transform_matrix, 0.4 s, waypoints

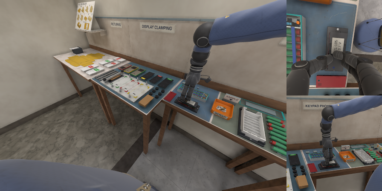R 673 49 55, -9 -6 -99, -99 10 8, 11, tips 0 -15 174, 15 5 172, -15 31 180. Camera 128 42 470, 64 41 -65, 53 -85 0
matrix: -0.095 -0.992 -0.088 0.673 -0.993 0.100 -0.062 0.049 0.070 0.082 -0.994 0.055; gripper: 0.011; thumb: 0.000 -0.015 0.174; index: 0.015 0.005 0.172; middle: -0.015 0.031 0.180

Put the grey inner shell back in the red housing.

matrix: -0.093 -0.991 -0.099 0.675 -0.992 0.101 -0.078 0.050 0.087 0.091 -0.992 0.050; gripper: 0.000; thumb: 0.000 0.001 0.166; middle: -0.015 0.004 0.171
